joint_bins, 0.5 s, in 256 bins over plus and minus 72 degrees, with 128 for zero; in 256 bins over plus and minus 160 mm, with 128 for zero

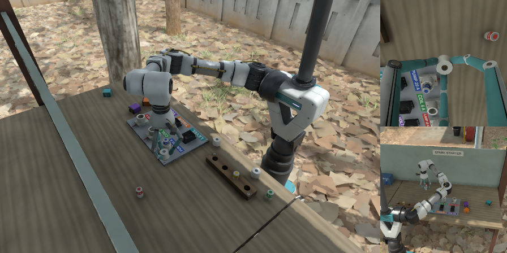R joints 114 41 -85 85 -82 104 -98, 604 -160 119, 1 0 -100, 81 -59 1, 29, tips 0 -19 198, 19 11 199, -19 11 199. Torso joints 205. Base. Camera 897 378 775, -46 -60 -65, -80 60 1

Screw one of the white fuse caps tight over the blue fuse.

128 149 130 143 129 132 95 21 128 122 130 134 132 130 123 132 130 127 128 128 128
